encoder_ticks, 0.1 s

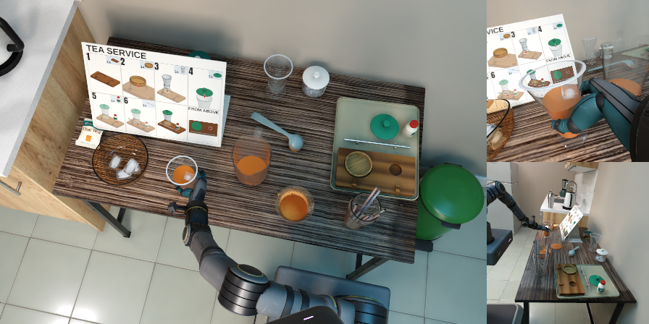R joints -90 69 -26 85 86 -33 43, 381 502 73, 41 73 -54, 87 -49 0, 50, tips 13 12 104, 17 75 107, 4 73 105. Torso joints 563. Base. Camera -22 225 1363, 36 8 -93, 20 -98 -1
1020,2831,1749,3019,3025,1671,2533,50,13,12,104,17,75,107,4,73,105,563,0,0,2048

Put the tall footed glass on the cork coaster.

1005,2783,1735,3059,3047,1675,2506,35,15,37,98,17,65,107,4,60,103,563,0,0,2048
